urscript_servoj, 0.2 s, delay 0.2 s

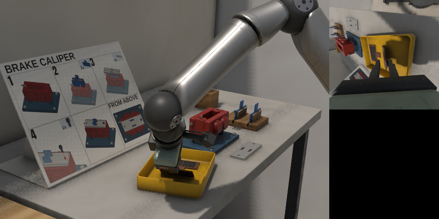R joints 2 36 51 107 -62 86 56, 480 159 54, 22 -61 -76, -25 72 -65, 22. Torso joints 419. Camera -61 1075 524, 51 -81 -31, -84 -54 4
servoj([0.0304, 0.6344, 0.8957, 1.8675, -1.0748, 1.4973, 0.9786])
rq_move(203)
set_torso([0.419])

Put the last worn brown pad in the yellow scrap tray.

servoj([0.0068, 0.6079, 0.9111, 1.8333, -1.0348, 1.5379, 0.9560])
